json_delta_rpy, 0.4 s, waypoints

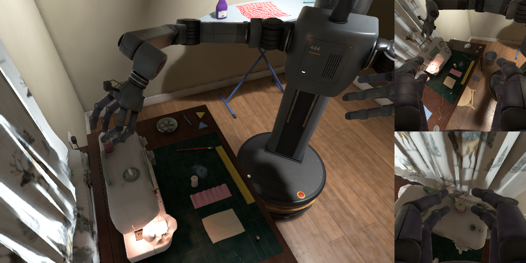R 794 -564 369, 69 -31 -65, -41 -91 0, 48, tips 22 -34 176, 22 34 176, -22 33 176, -22 -33 176. L 544 79 546, -8 -85 -52, -92 26 -28, 151, tips 22 88 176, 22 -88 176, -22 -88 176, -22 88 176. Camera 1167 -73 971, -61 -29 -74, -42 91 -1

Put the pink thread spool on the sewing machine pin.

{"right": {"position": {"x": -47.1, "y": 21.8, "z": 60.5}, "rotation": {"roll": 0.0, "pitch": 0.2, "yaw": 0.0}, "thumb": {"thumb_x": 0.0, "thumb_y": -0.1, "thumb_z": 0.0}, "index": {"index_x": 0.0, "index_y": 0.1, "index_z": -0.1}, "middle": {"middle_x": 0.0, "middle_y": -0.5, "middle_z": -0.7}, "ring": {"ring_x": 0.0, "ring_y": 0.5, "ring_z": -0.7}}, "left": {"position": {"x": -0.4, "y": 0.3, "z": 0.2}}}
